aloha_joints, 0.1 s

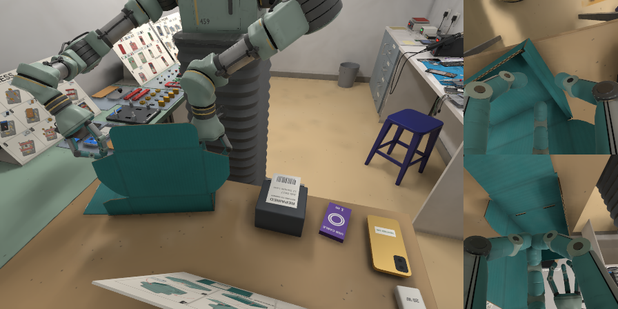R joints 53 39 -50 78 119 -101 -90, 550 -204 141, -2 51 -86, -85 44 29, 8, tips 0 -19 142, 5 -8 140, -6 -6 140. L joints 93 19 -123 100 103 -69 28, 471 85 103, 3 2 -100, -28 96 1, 40, tips 0 28 147, 24 -14 147, -24 -14 146. Torso joints 484. Base. Camera 984 330 555, -75 -26 -61, -29 95 -4
[1.618, 0.329, -2.143, 1.746, 1.805, -1.203, 0.488, 0.28, 0.000, 0.028, 0.147, 0.024, -0.014, 0.147, -0.024, -0.014, 0.146, 0.931, 0.681, -0.873, 1.364, 2.073, -1.761, -1.569, 0.06, 0.000, -0.019, 0.142, 0.005, -0.008, 0.140, -0.006, -0.006, 0.140, 0.484, 0.000, 0.000, 0.000]

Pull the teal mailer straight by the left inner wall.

[1.556, 0.322, -2.142, 1.682, 1.795, -1.177, 0.459, 0.28, 0.000, 0.028, 0.147, 0.024, -0.015, 0.147, -0.025, -0.014, 0.147, 0.931, 0.681, -0.873, 1.363, 2.073, -1.761, -1.570, 0.31, 0.000, -0.033, 0.147, 0.033, 0.011, 0.147, -0.033, 0.012, 0.147, 0.484, 0.000, 0.000, 0.000]
